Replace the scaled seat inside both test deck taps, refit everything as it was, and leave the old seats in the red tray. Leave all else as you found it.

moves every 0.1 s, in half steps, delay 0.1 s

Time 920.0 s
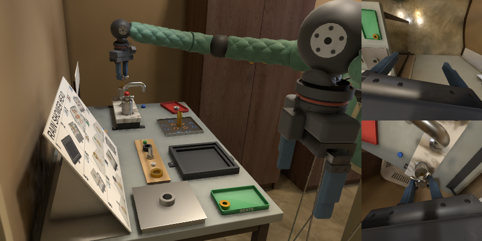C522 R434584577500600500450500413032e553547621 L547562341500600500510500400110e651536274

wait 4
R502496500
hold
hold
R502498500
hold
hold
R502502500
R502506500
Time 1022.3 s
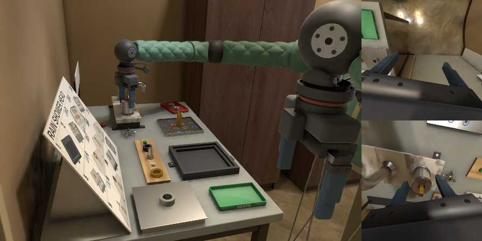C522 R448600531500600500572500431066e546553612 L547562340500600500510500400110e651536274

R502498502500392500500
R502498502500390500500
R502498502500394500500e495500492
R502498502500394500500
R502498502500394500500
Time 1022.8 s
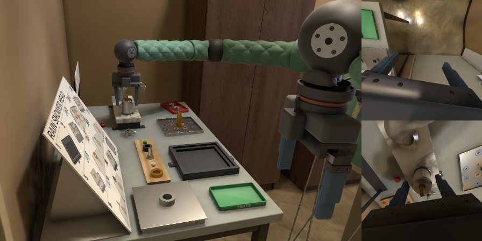C522 R447600532500600500596500527066e546551612 L547562340500600500510500400110e651536274

R502498502500394500500e491498489
R502496502500398500460
R502496502500432500460
R502498502500480500460
R502498502500538502490
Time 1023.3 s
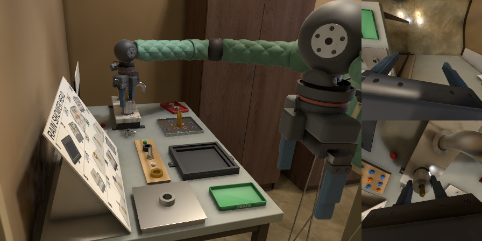C522 R448600532500600500548500588044e545550612 L547562340500600500510500400110e650537274

R502498502500584502490e495506492
R502498502500606500490
R502498502500610502500e495506492
R502498500500608502500
R502498500500610502500
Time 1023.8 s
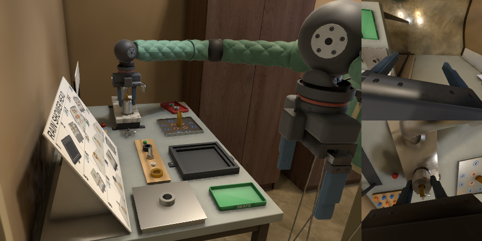C522 R448600532500600500597500524044e546551612 L547562340500600500510500400110e651536274

R502498500500610502500e493508489
R502498502500608502500
R502498502500608502500
R502496502500610502500e493510489
R500496502500610500500
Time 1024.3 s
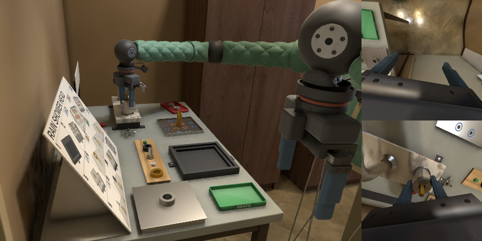C522 R448600532500600500570500429044e546553612 L547562340500600500510500400110e651536274

R500496502500608500500e493504489
R500496502500610500500
R500496502502608500500
R502496502500606500500e491510487
R502496502500608500500
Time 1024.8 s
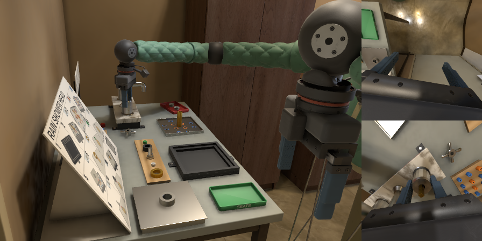C522 R448600532500600500474500403044e546554612 L547562340500600500510500400110e651536274

R502496502500608500500e493506489
R502496502500610500500
R502496502500610500500
R502496502500610500500e489510485
R502496502500606500500
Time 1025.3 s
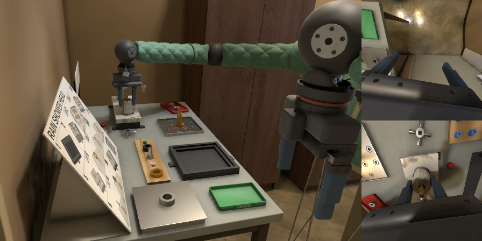C522 R448600531500600500404500473044e546556612 L547562340500600500510500400110e651536274

R502496502500606500500
R502496502500608500500e489506485
R502496502500572500500
R502496502500526500500
hold
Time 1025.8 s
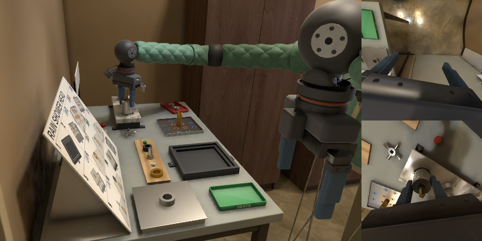C522 R448600532500600500415500552044e546557612 L547562340500600500510500400110e651536274

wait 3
R502494502
hold
hold
R502494502500500500522
R502494502500492500500
R502494502500452500500
R502498502500412500500
R502500502500396500500e491496489
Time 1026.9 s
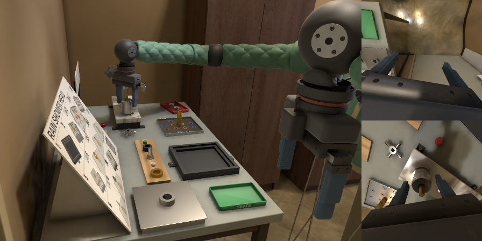C522 R447599532499600500408499539066e546557612 L547562340500600500510500400110e651536274

R502498502500394498500
R502496502500392500500
R502498500500392500500e491496489
R502498502500392500500
R502496502500394500500
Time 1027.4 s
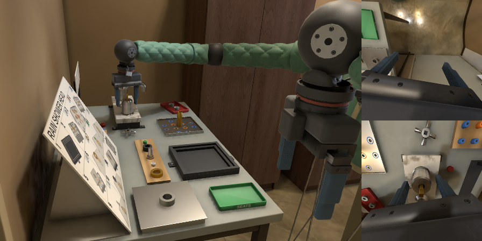C522 R447600531500600500419500441066e546555612 L547562340500600500510500400110e651536274

R502498502500392500500e491494489
R502498502500392500500
R502496502500392500500
R502498502500394500500e489498487
R502498502500390500500
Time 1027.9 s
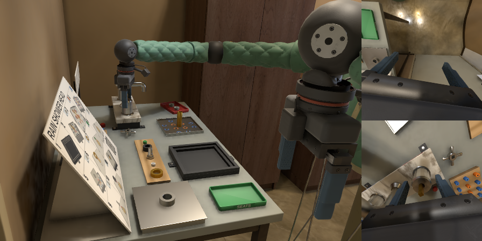C522 R447600532500600500507500400066e546554612 L547562340500600500510500400110e651536274

R502498502500392500500
R502496502500394500500e489496487
R502496502500392500500
R502496502500392500500
R504500502500392500500e491496489
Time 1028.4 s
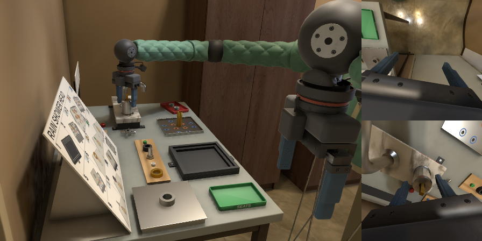C522 R447599532500600500590500456066e546552612 L547562340500600500510500400110e651536274

R502498502500392500500
R502496502500394500500
R502498500500392500500e493502489
R502498502500392500500
R502498502500396500460e491498489
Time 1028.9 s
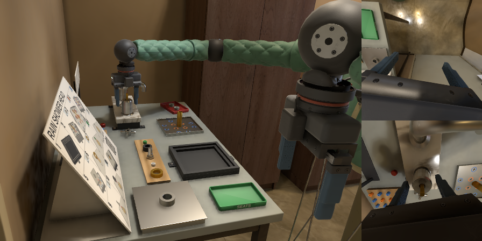C522 R447600531500600500584500554066e545551612 L547562340500600500510500400110e651536274

R502498502498434500460
R502496502500480500460
R502496502500538500460
R502496500500584500490
R502496500500606500490e491506487
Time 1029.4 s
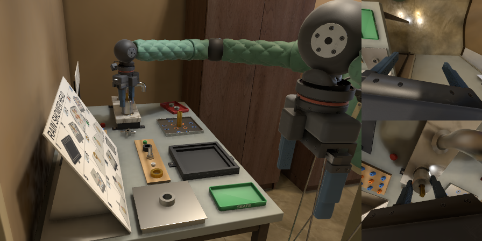C522 R447600532500600500558500581044e546550612 L547562341500600500510500400110e650537274

R502496500500610500490
R502496500500610500500
R502496500500610500500e493506489
R500496500500610500500
R500496500500612500500
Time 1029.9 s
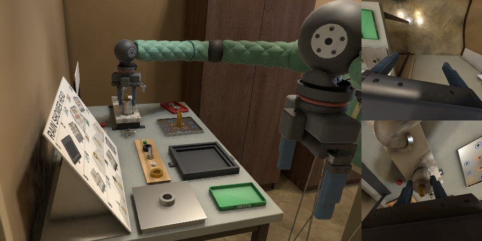C522 R448600532500600500600500494044e546551612 L547562341500600500510500400110e651536274

R500496500500608500500e491506487
R500496500500610500500
R500496500500610500500
R500496500500610500500e491506487
R500496500500608500500
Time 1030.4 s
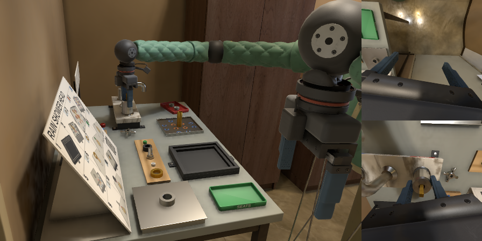C522 R448600532500600500545500411044e546553612 L547562340500600500510500400110e651536274

R500496500500610500500
R500496502500610500500
R500496502500610500500e491508487
R500496502500608500500
R500496502500610500500
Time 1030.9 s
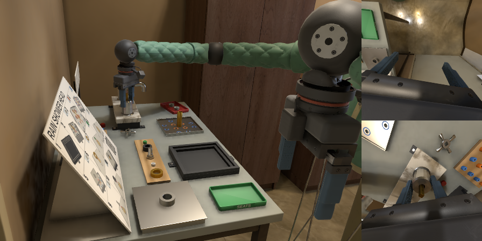C522 R448600531500600500447500415044e546555612 L547562340500600500510500400110e651536274

R500496502500610500500e489506485
R500494502500610500500
R500494502500610500500
R500494502500610500500e493512487
R500494502500606500500
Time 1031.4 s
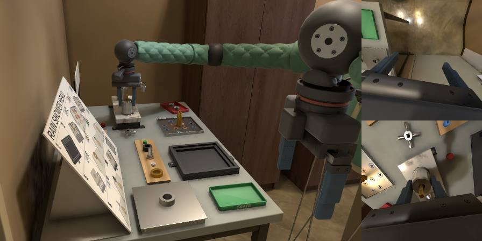C522 R448600531500600500400500503044e546557611 L547562340500600500510500400110e651536274

R502494502500572500500
R502494502500528500500
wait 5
R502492502
hold
hold
R502492502500500500522
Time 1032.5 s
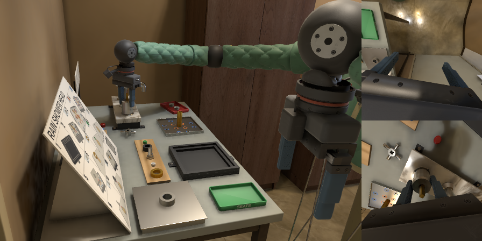C522 R447600531500600500415500552044e546558611 L547562340500600500510500400110e651536274

R502492502500492500500
R502494502500454500500e493492491
R502500502500414500500
R502500502500396500500
R502500502500394500500e491496489
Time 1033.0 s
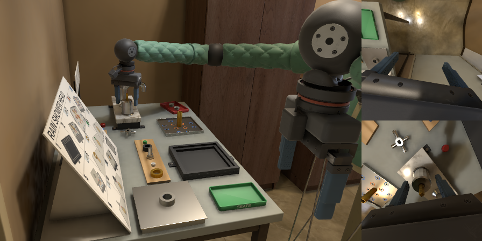C522 R447599531500600500401500511066e546556611 L547562340500600500510500400110e651536274

R502498502500392500500
R502496502500392500500
R504498502500392500500e491498489
R502498502500392500500
R502498502500394500500e491496489
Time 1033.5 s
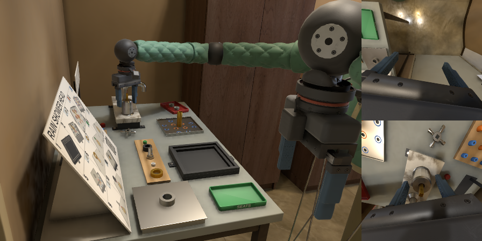C522 R447599532500600500440500420066e546555612 L547562340500600500510500400110e651536274

R502498502500392500500
R502496502500390500500
R502498502500392500500e491494489
R502498502500392500500
R502496502500392500500
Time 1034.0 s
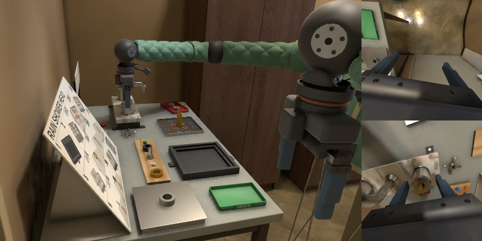C522 R447600531500600500538500408066e546553612 L547562340500600500510500400110e651536274

R502496502500392500500e491496489
R502498502500392500500
R502498502500394500500
R504498502500392500500e495498492
R504498502500390500500
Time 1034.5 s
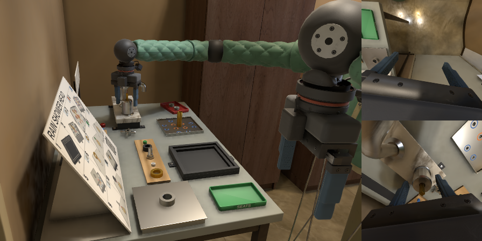C522 R447600531500600500599500484066e545552612 L547562340500600500510500400110e650537274

R502496502500390500500
R502498502500392500500e489500487
R502496502500392502500
R502498502500394502460
R502498502500432500460
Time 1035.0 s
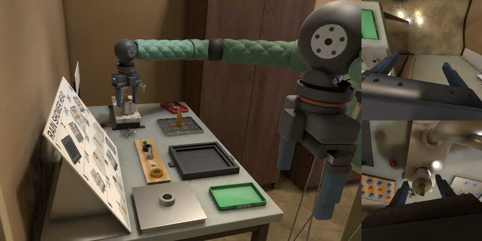C522 R447599532500600500564500577066e546550612 L547562340500600500510500400110e651536274

R502498502500482500460e489496487
R502496502500538500460
R502496500500584500490
R502496500498604500490
R502496500498610500490e493506489
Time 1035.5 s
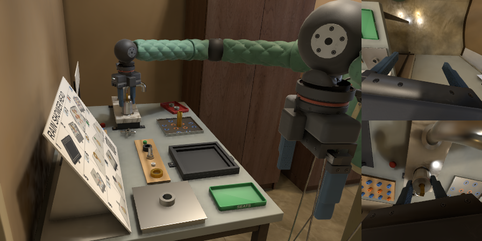C522 R448600532500600500579500561044e546550612 L547562340500600500510500400110e650537274

R502496500500610500500
R502496500500610500500
R502496500500608500500e491510487
R500496500500610500500
R500496500500608500500e491506487
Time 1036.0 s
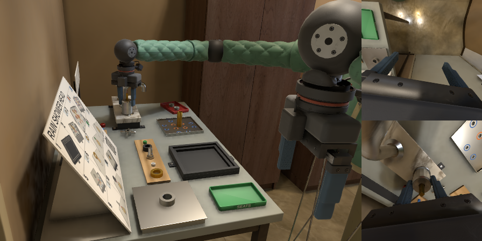C522 R448600532500600500593500463044e546552612 L547562340500600500510500400110e651536274

R500496500500608502500
R500496500500610502500
R500496502500608500500e491508487
R500496502500608500500
R500496502500610502500
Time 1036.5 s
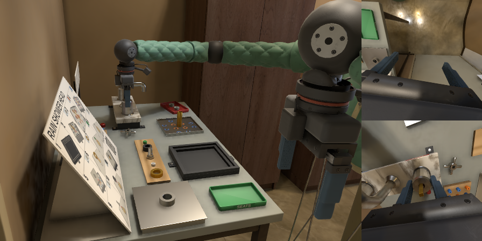C522 R448600532500600500516500401044e546553612 L547562340500600500510500400110e651536274

R500496500500610502500e493506489
R500496502500610502500
R500496502500608500500
R500496502500606500500e491508487
R500496500500608500500
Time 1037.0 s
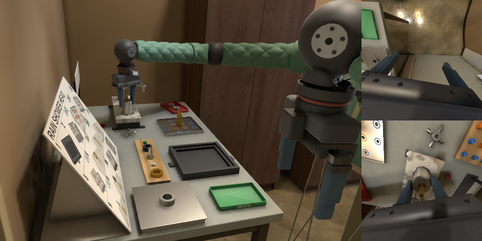C522 R448600532500600500423500436044e546555612 L547562340500600500510500400110e651536274

R502496500500608502500
R502496500500612500500e489510485
R500496502500612500500
R502496502500612500500
R502496502500574500500
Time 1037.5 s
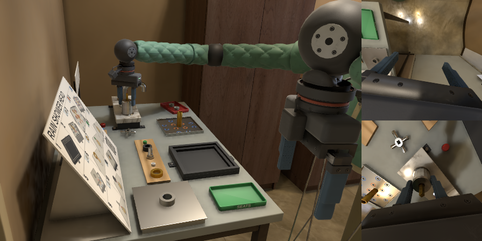C522 R448599532500600500405500531045e546557612 L547562340500600500510500400110e651536274

R502498502500534500500
hold
hold
R502498502500500500522
R502498502500492500500e491494489
R502498502500454500500
